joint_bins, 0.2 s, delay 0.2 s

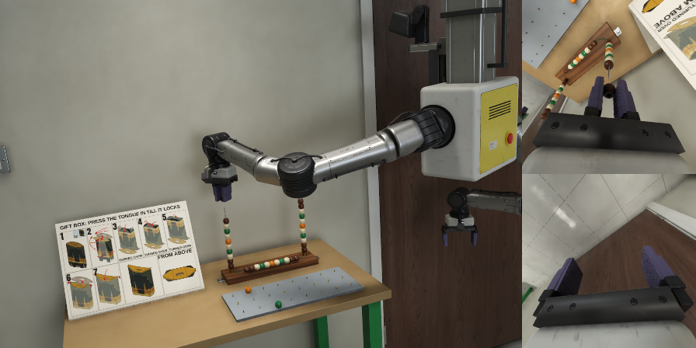R joints -41 4 -5 130 0 -89 58, 140 -220 721, 0 0 -100, 78 62 0, 94. L joints 62 59 -45 68 69 -104 -73, 557 565 1048, 0 0 -100, 96 27 0, 19. Torso joints 374. Base. Camera -705 1537 1503, 72 -65 -24, -69 -72 -9

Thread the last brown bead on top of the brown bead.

128 128 128 128 128 128 128 255 124 128 128 128 128 132 128 41 128 128 128 128
